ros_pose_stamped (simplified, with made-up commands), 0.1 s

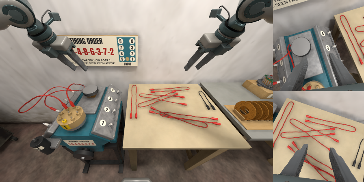R 578 -289 361, 43 9 -90, 20 -98 0, 56. L 588 297 352, 46 -10 -88, -18 -98 2, 56. Base. Head 0 40. Camera 139 -2 573, 76 0 -65, 0 -100 0
right_pose: {position: {x: 0.5776, y: -0.2886, z: 0.3608}, orientation: {x: -0.969, y: -0.096, z: -0.226, w: 0.022}}
right_gripper: {position: 0.0562}
left_pose: {position: {x: 0.5882, y: 0.2967, z: 0.3524}, orientation: {x: 0.967, y: -0.083, z: 0.238, w: 0.032}}
left_gripper: {position: 0.0562}
base: {forward: 0.0000, left: 0.0000, turn_left: 0.000}
head: {pan: -0.001, tilt: 0.700}

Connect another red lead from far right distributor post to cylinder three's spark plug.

right_pose: {position: {x: 0.5715, y: -0.2283, z: 0.3237}, orientation: {x: -0.986, y: -0.080, z: -0.148, w: 0.013}}
left_pose: {position: {x: 0.5856, y: 0.3044, z: 0.3397}, orientation: {x: 0.970, y: -0.071, z: 0.229, w: 0.026}}
head: {pan: 0.000, tilt: 0.699}
